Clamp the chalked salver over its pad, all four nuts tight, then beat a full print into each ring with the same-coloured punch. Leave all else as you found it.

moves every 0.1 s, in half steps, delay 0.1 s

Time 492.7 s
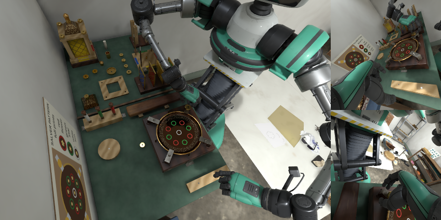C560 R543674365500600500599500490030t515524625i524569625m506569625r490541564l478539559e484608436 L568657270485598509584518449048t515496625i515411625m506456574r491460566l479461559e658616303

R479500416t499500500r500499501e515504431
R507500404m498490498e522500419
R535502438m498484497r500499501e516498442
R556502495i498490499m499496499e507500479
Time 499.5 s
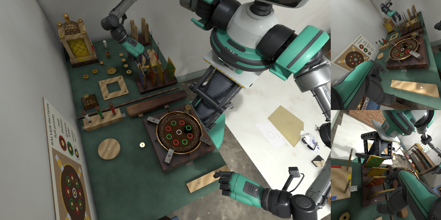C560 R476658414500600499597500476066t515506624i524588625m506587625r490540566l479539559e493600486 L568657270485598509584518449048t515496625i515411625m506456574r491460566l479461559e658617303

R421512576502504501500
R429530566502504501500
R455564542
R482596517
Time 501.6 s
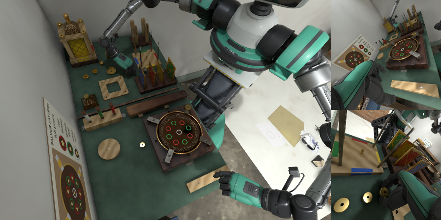C560 R459696427500600500596500473025t515525625i524565626m506565626r490540566l479539559e489608477 L568657270485598509584518449048t515496625i515411625m506456574r491460566l479461559e658617303

Rt501509497i499496498m500496497r500500499l500500499
Rt502518494i498490497m500490496r500500497l500500497
Rt503525492i498488496m499488495l501500497
Rr500500497
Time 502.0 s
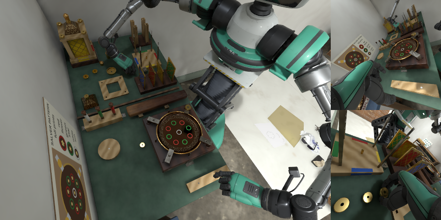C560 R459696427500600500596500473023t515527624i524564625m506565625r490540564l478539557e489608477 L568657270485598509584518449048t515496625i515411625m506456574r491460566l479461559e658617303

Rt502524492i498487496m499487495r500500497l501501498
Rl500500498
Rr500500497l500500498
Rr500500497l500500498
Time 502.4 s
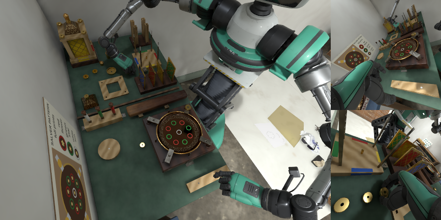C560 R459696427500600500596500473022t515527624i524563625m505564625r490540561l479540555e489608477 L568657270485598509584518449048t515496625i515411625m506456574r491460566l479461559e658617303

hold
Rr500501497l500501498
hold
hold
R500484500r499501499l500501499
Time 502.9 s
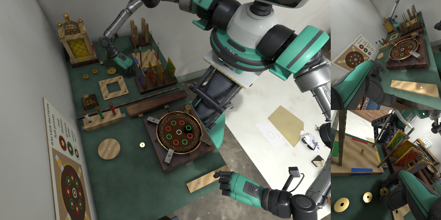C560 R459696427500600500596500473022t515527624i524563625m505564625r491541557l479541552e489608477 L568657270485598509584518449048t515496625i515411625m506456574r491460566l479461559e658617303

R501466498499502502500
R506438489499504502500
R511416478500508500500r500501499
R515400465501510498500
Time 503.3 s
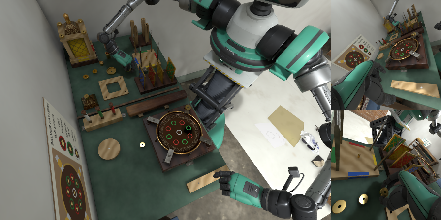C560 R460688426499600500596501471022t515527624i524563625m505564625r490542557l478542551e490606480 L568657270485598509584518449048t515496625i515411625m506456574r491460566l479461559e658617303

R518396457501512498500
R520398452500514500500
R524406445500516500500
R531428428500522500500e495482494
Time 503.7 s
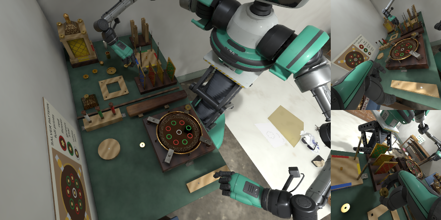C560 R463669418499600500593501464021t515527624i524563625m505564625r490542556l478542551e492603484 L568657270485598509584518449048t515496625i515411625m506456574r491460566l479461559e658617303

R539454412501528498500
R542478400498530499500
R545494397500532500500
R544500394500532500500
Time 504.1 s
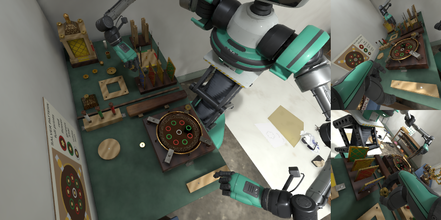C560 R472658399499600500584501445021t515527624i524563625m505564625r490542556l478542551e491600481 L568657270485598509584518449048t515496625i515411625m506456574r491460566l479461559e658616303

R545502392498532499500
R547502393498532499500
R547502393497532501500e482494450
R544502394497532501500e481490440
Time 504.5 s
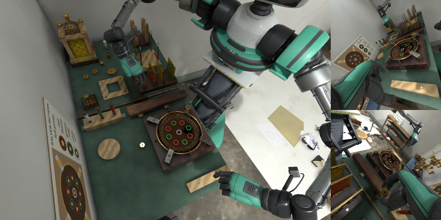C560 R482658378500600501569500428021t515527624i524563625m505564625r490542556l478542551e487601473 L568657270485598509584518449048t515496625i515411625m506456574r491460566l479461559e658616303

R544500394499532502500
R546502395500534500500
R545500392497534501500
R545502392497532501500e492484418
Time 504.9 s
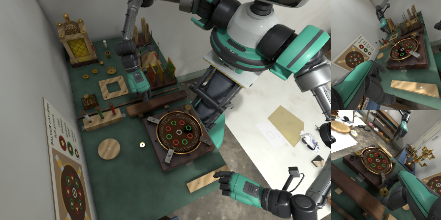C560 R490658359500600501554501416021t515527624i524563625m505564625r490542556l478542551e484599460 L568657270485598509584518449048t515496625i515411625m506456574r491460566l479461559e658616303

R545500392497532501500
R545500392499532502500
R545504392499532502500
R545506392497532501500e519482395
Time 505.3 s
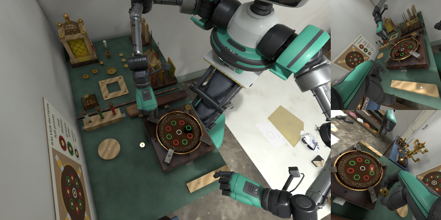C560 R501658335500600501531501405021t515527624i524563625m505564625r490542556l478542551e483595442 L568657270485598509584518449048t515496625i515411625m506456574r491460566l479461559e658616303

R544514394497534501500e527482395
R543522396497532501500e536488394
R543528396499532502500
R542530400499530502500
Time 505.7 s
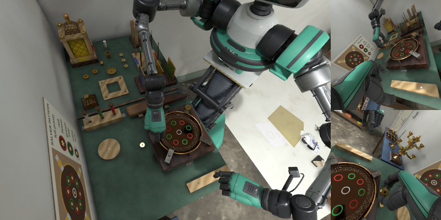C560 R510661314500600500509500400021t515527624i524563625m505564625r490542556l478542551e489592420 L568657270485598509584518449048t515496625i515411625m506456574r491460566l479461559e658617303

R539532410497528501500
R528526431497522501500
R518518455499514502500
R507508477
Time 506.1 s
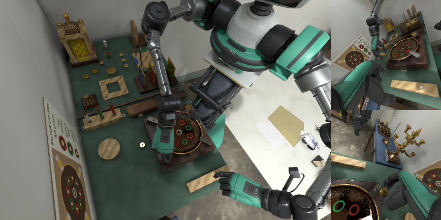C560 R517667297500600500492500400021t515527624i524563625m505564625r490542556l478542551e499595402 L568657270485598509584518449048t515496625i515411625m506456574r491460566l479461559e658616303

hold
hold
hold
hold
R508502502
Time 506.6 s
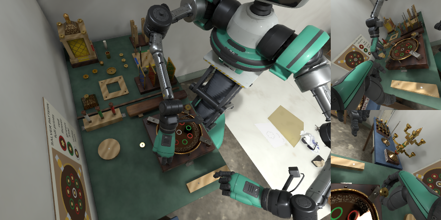C560 R518667295500600500490500400021t515527624i524563625m505564625r490542556l478542551e501596399 L568657270485598509584518449048t515496625i515411625m506456574r491460566l479461559e658616303

R513504504
R517506505e503492499
R517506505498502499500
R511506504
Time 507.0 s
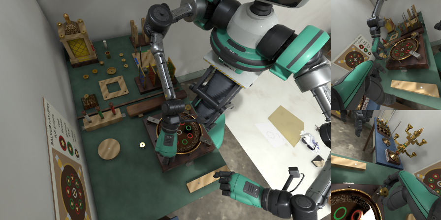C560 R520669296500600500490500400021t515527624i524563625m505564625r490542556l478542551e502596399 L568657270485598509584518449048t515496625i515411625m506456574r491460566l479461559e658617303

R503506503500500500500
R499506502
R500508500
R500512500
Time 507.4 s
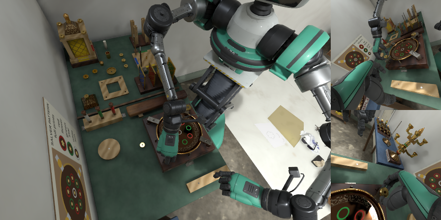C560 R521670297500600500490500401021t515527624i524563625m505564625r490542556l478542551e502596399 L568657270485598509584518449048t515496625i515411625m506456574r491460566l479461559e658616303

R500514500
R500514500
R500512500
R500508500
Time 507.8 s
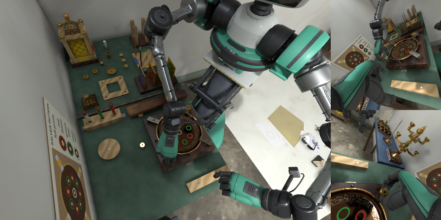C560 R521673296500600500490500401021t515527624i524563625m505564625r490542556l478542551e502597399 L568657270485598509584518449048t515496625i515411625m506456574r491460566l479461559e658616303

Rt502524492i498487496m501489496r500501500
hold
hold
hold
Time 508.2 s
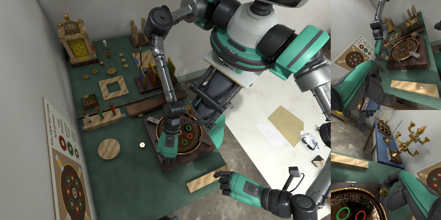C560 R521673296500600500490500401021t515527624i524563625m506564625r490543556l478542551e502598399 L568657270485598509584518449048t515496625i515411625m506456574r491460566l479461559e658616303

hold
R488500492t501513497i498494498m500494498
R481498481t500499500i500499500m500499500
R507498471i500502500m500502500
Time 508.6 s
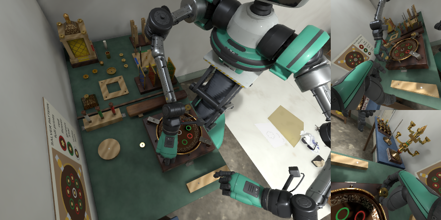C560 R521673296500600500490500400023t516524625i524562625m507561625r490543556l478542551e502598398 L568657270485598509584518449048t515496625i515411625m506456574r491460566l479461559e658616303

R543500470t498503499i501503500m500505501e531498470
R559500500t499506499i500504501m500505501
R545498537i500504500m500504500
R495498561i500505500m500504500r500499502l500499501
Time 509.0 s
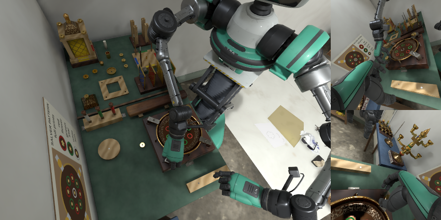C560 R528673294500600500490500401028t514522624i525565625m507566625r490543556l478542551e506598395 L568657269485598509584518449048t515496625i515411625m506456574r491460566l479461559e658616303

R448498557t500501500i500504500r500498504l501497503e456486551
R417500524r500498507l501498505e473498533
R401504488e493512508
R431506459m496482496l500500503e518522476
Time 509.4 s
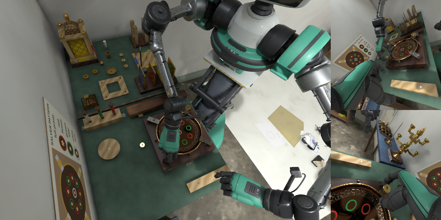C560 R521673300500600499492499400040t515523624i528577626m509579627r490541561l479539555e499595402 L569657269485598509584518450048t515496625i515411625m506456574r491460566l479461559e658616303

R490504444i496490498m498493498
R552498449i499498500m499499500r500500502l500500502
R588498473m500502501
R586496515t504502500l500500502
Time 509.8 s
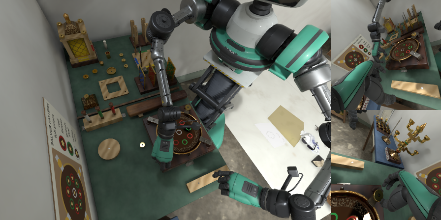C560 R518674292499600500490500401033t506521624i524569625m506568625r490541564l478539558e504599396 L568657270485598509584518449048t515496625i515411625m506456574r491460566l479461559e658616303

R568496545t514508501r500499501e488464513
R503496558t512511500
R450500553t503503500
R416500521t501500500
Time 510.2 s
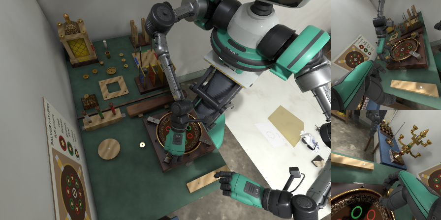C560 R528673300500600499491499400031t516525624i524569626m507572626r490540566l478539559e503594398 L569657270485598509584518449048t515496625i515411625m506456574r491460566l479461559e658616303

R401504489t499499500m498492498
R434506462m497484496
R490502444i497491498m499495498e540520454
R554498450i499498499m500499500
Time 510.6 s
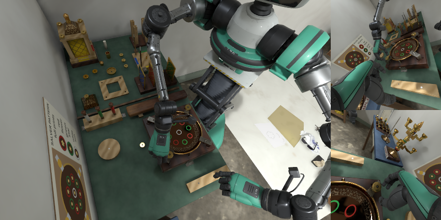C560 R514674296500600500490500400030t516525624i524570626m506568625r490540566l478539559e500597401 L568657270485598509584518449048t515496625i515411625m506456574r491460566l479461559e658616303

R588498473t499500500m500501501
R588500515
R570498545t514507501i500501500m500501500
R503496558t512511500e459490544
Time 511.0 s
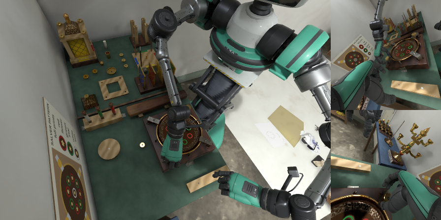C560 R528674295500600500490500400034t511520625i523568625m506569625r490540566l478539559e506597395 L568657270485598509584518449048t515496625i515411625m506456574r491460566l479461559e658616303

R448500553t503503500
R415502523t501500500
R400504491t499499500m498492499
R432506462t499499500i499496500m497484497
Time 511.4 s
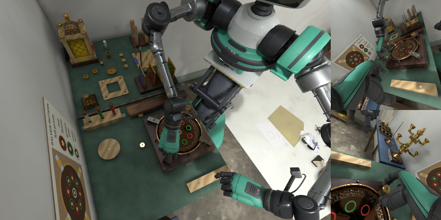C560 R520673300500600499492499400038t516525624i526578626m508578627r490540566l478539559e499596402 L569657269485598509584518450048t515496625i515411625m506456574r491460566l479461559e658617303

R493502443i498492499m499495499
R554498450i500498500m499500500e545508449
R588498475e535490463
R586498515m500501500e509472492
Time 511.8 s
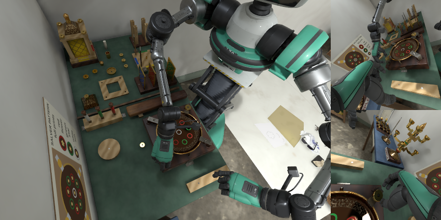C560 R518674292499600500489500401033t506521624i523569625m506568625r490540566l478539559e504600396 L568657270485598509584518449048t515496625i515411625m506456574r491460566l479461559e658616303

R570498545t514507501
R503496558t511511499
R450500553t502503500
R416500521t500499500
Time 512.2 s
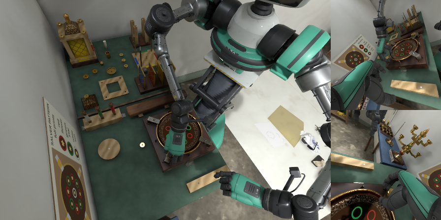C560 R528674299499600500490500400030t515525624i524569625m506569625r490540566l478539559e502595398 L569657270485598509584518449048t515496625i515411625m506456574r491460566l479461559e658616303

R401504489t498499500e491514508
R432506462t499499500m497483497e518518476
R490502444i497491499m500495499
R554496450i499498500m500499500
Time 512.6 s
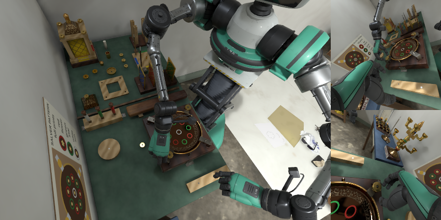C560 R514674298500600500490500400030t515525624i524570626m506569625r490540566l478539559e500598401 L568657270485598509584518449048t515496625i515411625m506456574r491460566l479461559e658617303

R588498473i500501500m500502500
R586498515i501501500
R570498545t514507501e487466515
R505498558t512511500e467468538
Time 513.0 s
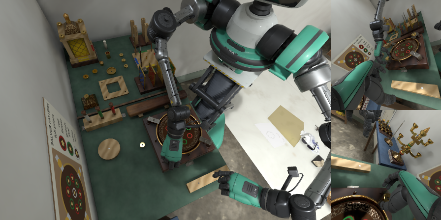C560 R527674295500600500490500400035t511520625i524569625m506569625r490540566l478539559e506598395 L568657270485598509584518449048t515496625i515411625m506456574r491460566l479461559e658617303

R450498553t503503500e457490549
R416500521t501500500e464522541
R400504491t498499500m498492499
R434508462m497484497
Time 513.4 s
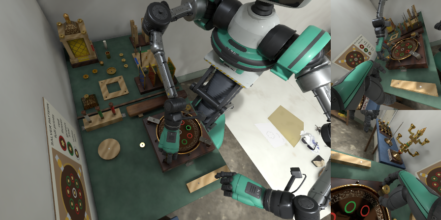C560 R521673300500600499492499400037t516525624i527576626m507578627r490540566l478539559e499595402 L569657269485598509584518450048t515496625i515411625m506456574r491460566l479461559e658616303

R488502444i497491499m500494499
R554498450i499498500m500499500
R588498475m500502501
R586498515t504501500i500501500e509474492
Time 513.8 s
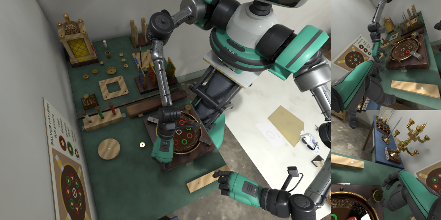C560 R517674292500600500490500401030t511523624i524568625m506567625r490540566l478539559e504601396 L568657270485598509584517449048t515496625i515411625m506456574r491460566l479461559e658617303

R570498545t514506501m500501500
R505496558t514511500
R454500553t503503500
R430500516t501500500
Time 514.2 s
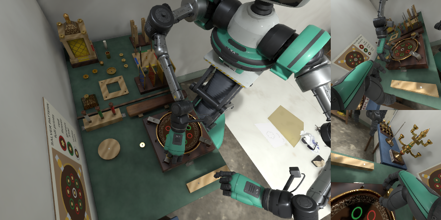C560 R528674300500600499491499400031t516525624i524569625m507572626r490540566l478539559e502596399 L569657270485598509584518449048t515496625i515411625m506456574r491460566l479461559e658616303

R423504484e500506500
R447506481t499499500m497485497e507506490
Ri498494499m499492498
Rm500499500
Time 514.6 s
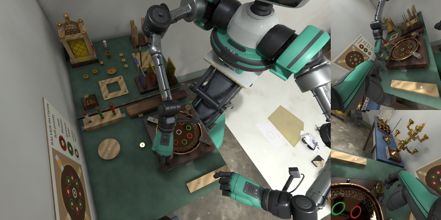C560 R517674298500600500490500400030t516525624i524571626m506568625r490540566l478539559e500597401 L568657270485598509584518449048t515496625i515411625m506456574r491460566l479461559e658616303

hold
hold
Rm500501500
Rm500501500
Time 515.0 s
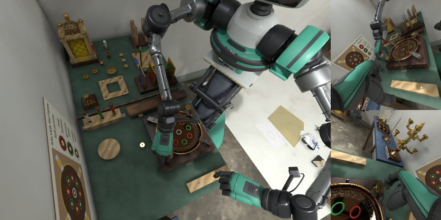C560 R517674298500600500490500401030t515524624i523570625m506568625r490540566l478539559e500597401 L568657270485598509584518449048t515496625i515411625m506456574r491460566l479461559e658617303

R502498501
R503498499
hold
hold
hold
